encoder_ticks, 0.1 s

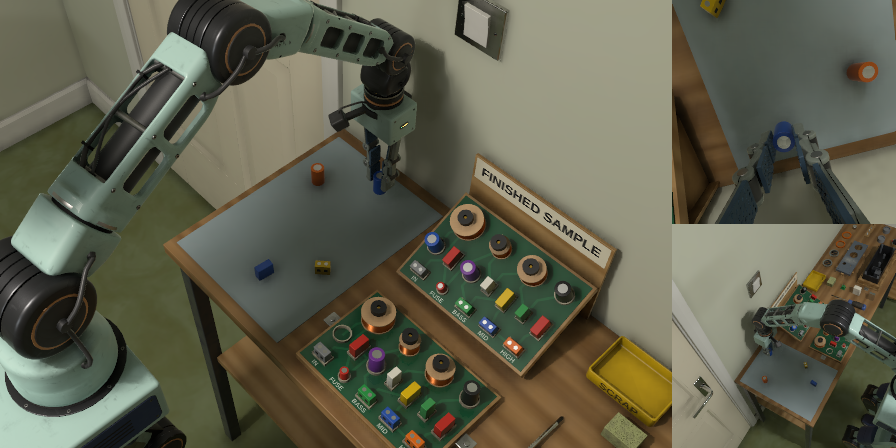R joints -7 57 -3 71 3 51 4, 647 61 83, 1 0 -100, 1 100 0, 23. Torso joints 391. Base. Camera -57 -614 1131, 42 48 -77, 74 -67 -1
1966,2696,2016,2858,2084,2633,2095,23,391,0,0,2048

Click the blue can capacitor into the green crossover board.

1993,2605,2017,3002,2083,2585,2063,0,391,0,0,2048
